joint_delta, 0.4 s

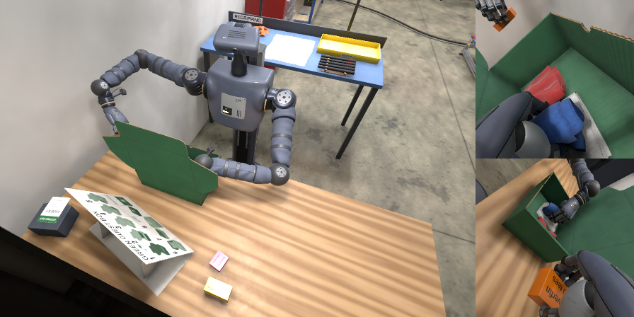R joints 68 103 -65 106 128 -66 -88, 406 -458 166, 35 -9 -93, 19 98 -2, 45, tips 16 17 124, 21 78 125, 4 78 125, -12 77 122, -28 74 110. L joints 65 16 -74 97 -103 67 162, 442 -91 28, 0 4 -100, 3 100 4, 22, tips 15 -26 124, 21 -63 125, 4 -63 125, -13 -58 122, -27 -59 109. Torso joints 613. Base. Camera 970 329 962, -61 -21 -76, -35 93 2

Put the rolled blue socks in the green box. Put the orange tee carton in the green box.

R500500500500500500500485t499513498i501494499m500495499r500498500l500500500 L500500500500500500500562t500536500i500460500m500465501r500456500l499459496 B500500500
